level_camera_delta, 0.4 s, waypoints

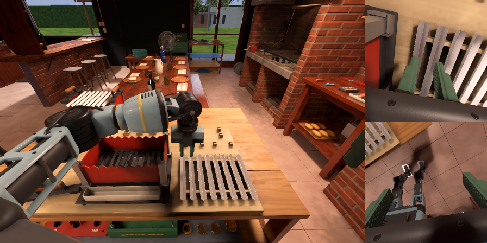R 338 191 153, 0 100 0, 96 0 -29, 110. L 16 431 412, -1 100 0, 100 1 0, 25. Base. Head 17 34. Camera 524, 0 57 83, 100 0 0

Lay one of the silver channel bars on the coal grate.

R500500500 L500515500501500500500 B500500500
